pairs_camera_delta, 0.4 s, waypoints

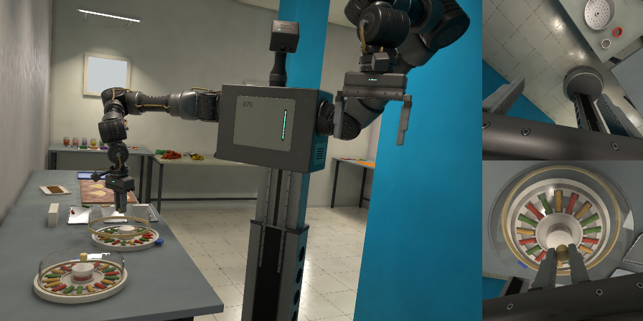R -435 174 1357, -2 97 22, -80 -15 58, 19. L 251 -50 744, -9 99 13, -87 -14 47, 110. Base. Camera 509, 9 -99 -13

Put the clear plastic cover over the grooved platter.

R: position x=+19 y=+16 z=+13 rotation rx=-0.1 ry=+3.7 rz=+0.5 grip=-19 | L: position x=+0 y=+1 z=-1 | base forward=+0 left=+0 turn_left=+0.0
